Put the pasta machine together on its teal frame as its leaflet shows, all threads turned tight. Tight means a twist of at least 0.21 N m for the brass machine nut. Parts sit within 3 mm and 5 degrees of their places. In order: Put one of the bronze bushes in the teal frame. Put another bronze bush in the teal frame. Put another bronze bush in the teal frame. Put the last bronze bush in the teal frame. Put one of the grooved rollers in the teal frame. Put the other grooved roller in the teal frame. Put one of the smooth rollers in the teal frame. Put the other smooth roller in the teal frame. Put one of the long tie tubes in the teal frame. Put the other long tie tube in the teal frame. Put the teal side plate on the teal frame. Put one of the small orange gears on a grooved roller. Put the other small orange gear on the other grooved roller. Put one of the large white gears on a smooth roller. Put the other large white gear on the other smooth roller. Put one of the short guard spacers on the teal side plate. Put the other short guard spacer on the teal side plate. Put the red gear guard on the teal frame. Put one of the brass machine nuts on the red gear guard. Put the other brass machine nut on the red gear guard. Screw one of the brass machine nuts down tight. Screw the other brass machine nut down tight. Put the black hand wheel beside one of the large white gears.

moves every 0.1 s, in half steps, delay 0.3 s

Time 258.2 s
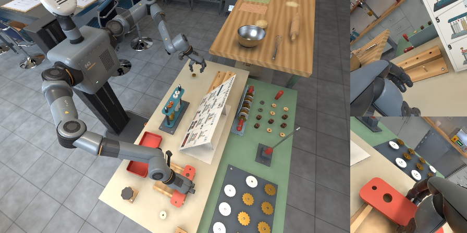C557 R498710281500600501590501457051t517514623i527582625m506582624r487540561e394630315 L526682454500600501400500505043t517483623i526423625m506424624r487460566e453613531

R500478500e497482498
R498474499
R496470507r500501499
R493466515
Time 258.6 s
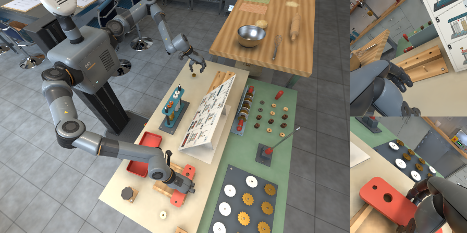C557 R498707281500600501590500457051t517514623i527582625m506581625r487541558e394628314 L526682454500600501400500505043t517483623i526423625m506424624r487460566e453613531

R484456525
R477444540
R472430551
R467422558
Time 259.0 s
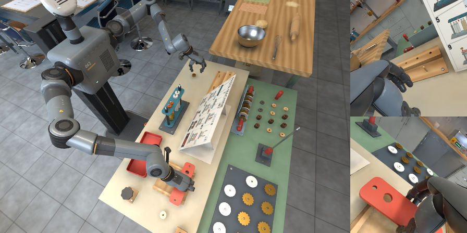C557 R496700284500600500590500457051t517514623i527582625m506581625r487542557e390623312 L526682454500600501400500505043t517483623i526423625m506424624r487460566e452614531

R467418562502498501500e456448491
R469422566
R474428574
R478434578502500501500
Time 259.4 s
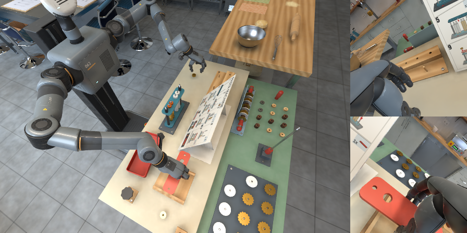C557 R489684296500600500590500457051t517514623i527582625m506581625r487542557e379613309 L526682454500600501400500505043t517483623i526423625m506424624r487460566e452614531

R482442586
R488448592
R493454598
R497460600e521476511
